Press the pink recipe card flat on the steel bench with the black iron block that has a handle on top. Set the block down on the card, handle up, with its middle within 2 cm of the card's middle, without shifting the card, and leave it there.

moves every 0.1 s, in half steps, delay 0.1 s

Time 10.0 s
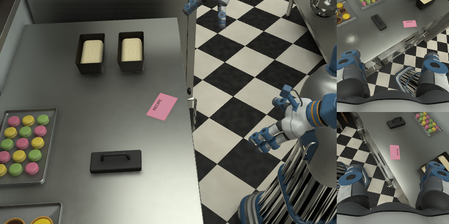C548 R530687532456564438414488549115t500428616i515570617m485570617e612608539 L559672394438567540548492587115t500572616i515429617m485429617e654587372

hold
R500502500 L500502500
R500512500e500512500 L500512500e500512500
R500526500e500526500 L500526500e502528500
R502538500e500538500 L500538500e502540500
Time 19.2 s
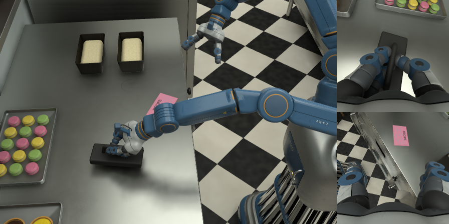C548 R530728532456564438414488549115t500428616i515570617m485570617e612648540 L455738428423564501486483598000t500513614i517489620m486495616e573689428

L555462584500512502500
L556478582500514500500
L553482584500516500500e535464541
L555486584500516500500e533472539
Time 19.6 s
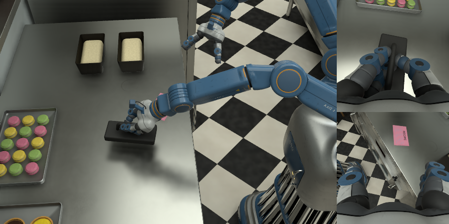C548 R530728532456564437414488549115t500428616i515570617m485570617e612648540 L465732447423563508496482598000t500513614i516488621m484497615e582675438

L557490584498514500500e532470531
L556494582500514500500e527472524
L556498580500514500500e527480526
L556504580500512500500e527488528
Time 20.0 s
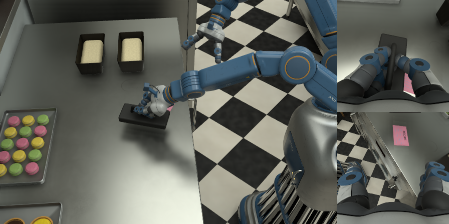C548 R530728532456564437414488549115t500428616i515570617m485570617e612648540 L476733465425563517507483598000t500513614i516488621m484497615e589670445

L554506580500512500500e524494530
L546510567500508500500e520500531
L538512549500504500500
L528510534500502500500
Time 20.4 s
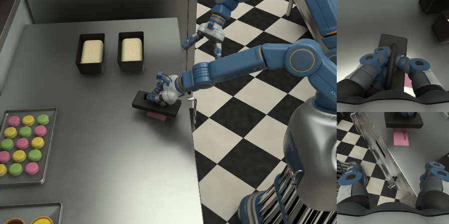C548 R530728532456564437414488549115t500428616i515570617m485570617e612648539 L486737482426564523515483597000t500513614i516488621m484498615e594669451

L521506523500502500500
L513498510
hold
hold
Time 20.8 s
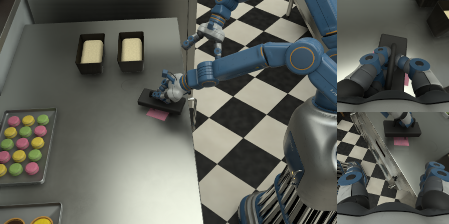C548 R530728532456564437414488549115t500428616i515570617m485570617e612648540 L490740488426563524516483597000t500513614i516488621m484497615e596670455

hold
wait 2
L506486497
L508486497
hold
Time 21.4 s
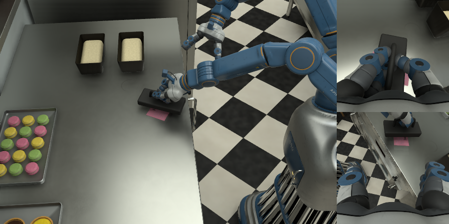C548 R530728532456564437414488549115t500428616i515570617m485570617e612648540 L490740488426563524516482597000t500513614i516488621m484497615e596670454

L508488499
hold
hold
L506496499
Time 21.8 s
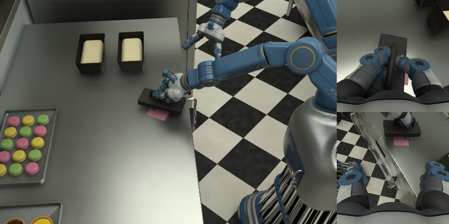C548 R530728532456564437414488549115t500428616i515570617m485570617e612648540 L490740488426563524516483597000t500513614i516488621m484497615e596670454

L506504499
L506508499
L504506497
L504504497
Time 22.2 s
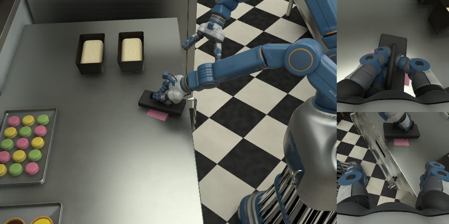C548 R530728532456564437414488549115t500428616i515570617m485570617e612648540 L490743488426563524516483597000t500513614i516488621m484497615e595671454

L506502497
L506498499
L506496499
hold
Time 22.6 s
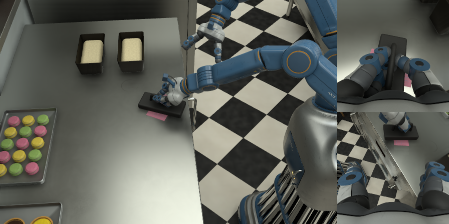C548 R530728532456564437414488549115t500428616i515570617m485570617e612648540 L490745488426563524516483597000t500513614i516488621m484498615e594672453

hold
L504502499t500491494i499511494m500504497
L504500499t500501500i500501500m500501500
Li500498498m500497499
L504498499t500501500i500496499m500495500
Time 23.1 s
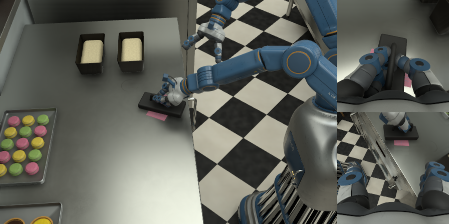C548 R530728532456564437414488549115t500428616i515570617m485570617e612648540 L490745488426563524516483597000t500513615i517487621m485498615e594672453

Lt500502499i500497497m500496498
L502498498t500502500i500495499m500496499
L502498498t500510500i499490498m500486501
L502496498t500517501i499486499m501478503
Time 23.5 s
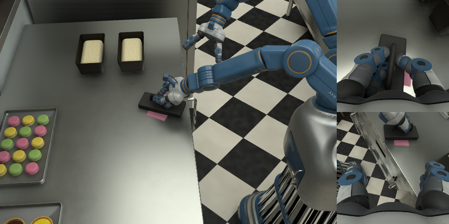C548 R530728532456564437414488549115t500428616i515570617m485570617e612648540 L490745488426563524516482597004t500516615i517485619m484493613e594672453

L503490496t500520501i499483499m501470502
L505482495t500520501i499481500m500476503
L511468493t500517501i499482500m500479502
L515454490t500511500
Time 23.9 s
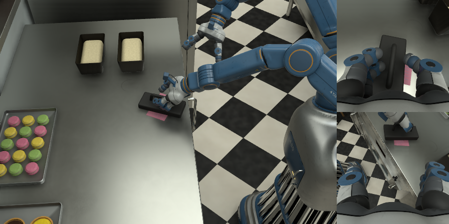C548 R530728532456564437414488549115t500428616i515570617m485570617e612648540 L491743487426563524516483597042t500534616i516470618m485470616e595670453

L524444487
L532436486
L540432485
L544432488
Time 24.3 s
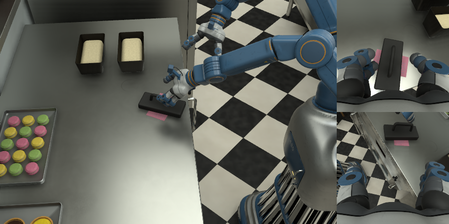C548 R530728532456564437414488549115t500428616i515570617m485570617e612648540 L495731485426563524516483597064t500545616i515458618m485458618e601660451

L544440490
L542450491
L533462494
L525474497
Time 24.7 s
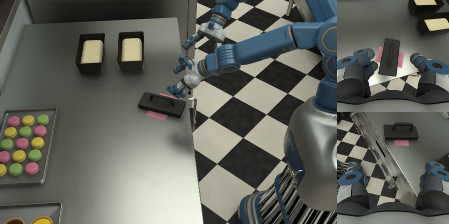C548 R530727532456564437414488549115t500428616i515570617m485570617e612648540 L505718482426563524516483597065t500545616i515457618m485457618e611649450

L512486498
hold
hold
hold
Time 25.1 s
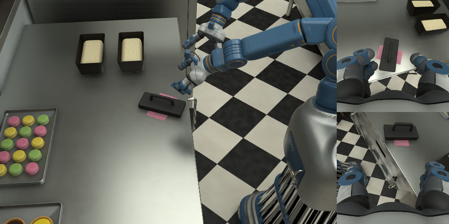C548 R530727532456564437414488549115t500428616i515570617m485570617e612648540 L508714482426563524516483597065t500545616i515457618m485457618e615647450

hold
hold
L500500500
L498502502
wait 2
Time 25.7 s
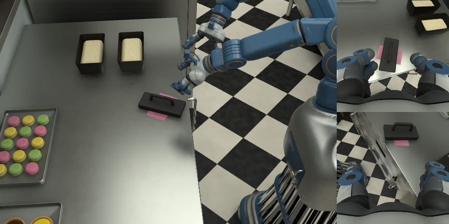C548 R530727532456564438414488549115t500428616i515570617m485570617e612648540 L508715482426563524516483597065t500545616i515457618m485457618e615647450

hold
hold
hold
hold
